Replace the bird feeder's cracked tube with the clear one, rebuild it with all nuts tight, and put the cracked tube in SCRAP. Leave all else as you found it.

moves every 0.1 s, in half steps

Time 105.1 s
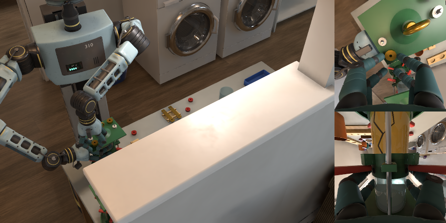C545 R431796498581521554445500583069t518458631i519543631m481539631r481462631e327741492 L427772480500600500599500512025t519522631i519480631m481486631r481516630e467701543

Rt499515499i505477498m505480497r505519497 L519412508500506500500t500524500i500476500m500470500r500528501
Ri505478498m505481497r505518497 L538412513500512500500t500527500i500472500m500467500r500532501
R500492502t500514499i505478498m505481497r505518497 L575434521500524500500t500518500e553466533
R502486502i505478498m505481497r505518497 L607462529500534500500e576474539
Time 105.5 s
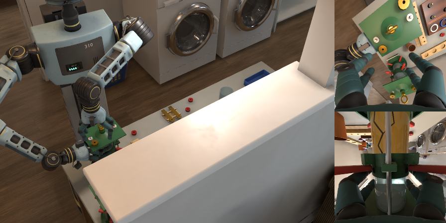C545 R431795498581521554445500583070t518458631i519544631m481539631r481461631e327741492 L434759482500600500600500503079t519549631i519453631m481454631r481546632e471695547

R502478502i505479498m505481497r505518497 L632484534500542500500e593486544
R502472502i505479498m505481497r505517497 L642496535500544500500e596496549
R501464504i505479498m505481497r505517497 L643500538500546500500
R499458504i505479498m505481497r505517497 L643500538502546500500r500501500
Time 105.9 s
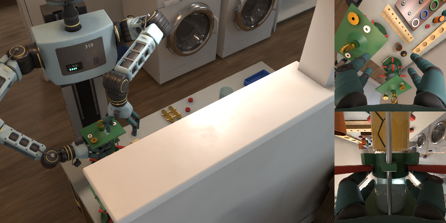C545 R431791498582521554445500583070t519458631i519544631m481539631r481461631e326739492 L458758487500600499597500477083t519550631i519451631m481451631r481549631e488693556

R499444504i505479498m505481497r505517498 L641500537502544498500
R500436502t499513499i505479498m505482497r505517498 L638500537500542498500
R502432502i505479498m505482497r505517498e492468500 L614500530500536498500
R501432504i505479498m505482497r505517498e489466502 L585500523500526498500
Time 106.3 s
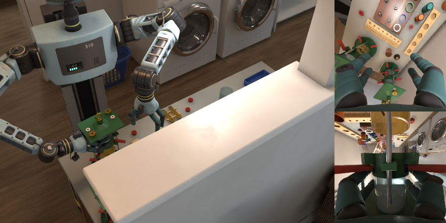C545 R431781498582521554445500584070t518458631i519544631m481539631r481461631e323735492 L480758492499600499589500455083t519550631i519451631m481451631r481550631e501695565

R499434504i505479498m505482497r505517498e494466501 L548500513500516498500
R499432504i505479498m505482497r505517498 L521500508
R500434502i505479498m505482498r505517498
R500432502i505479498m505482498r505517498 L499500504
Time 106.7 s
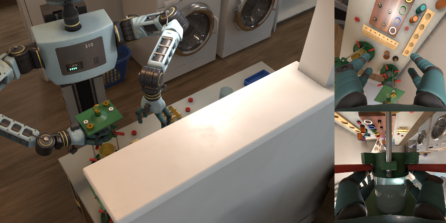C545 R431770498582521554445500584070t518458631i519544631m481539631r481461631e320729493 L484758493500600500587500450083t519550631i519451631m481451631r481550631e504696567

R499432504i505479498m505482498r505517498 L485500503
R495434503i505479498m505482498r505517498 L468502506
R478440498i505479498m505482498r505517498 L439504509
R452448493i505479498m505482498r505517498 L416508512
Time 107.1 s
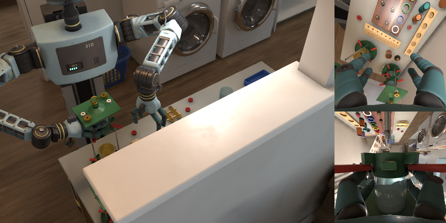C545 R430759498582521554445500583070t518458631i519544631m481539631r481461631e317724495 L478759493500600500587500451083t519550631i519451631m481451631r481550631e503695566

R425454488i505479498m505482498r505517498 L400510513
R403460485i505479498m505482498r505517498 L393510514
R393462484i505479498m505482498r505517498 L391510514
R389464485i505479498m505482498r505517498 L393510514
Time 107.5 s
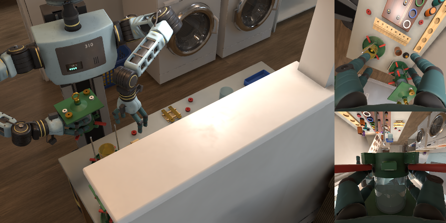C545 R414752495582521553445500584070t518458631i519544631m481539631r481461631e306724503 L460761495501600500587499451083t519550631i519451631m481451631r481550631e498693562

R391464483i505479498m505482498r505517498 L395510515e451488468
R391464483i505479498m505482498r505517498 L395512515
R391464483i505479498m504482498r505517498 L397512515
R391464483i505479498m504482498r505517498 L399514515
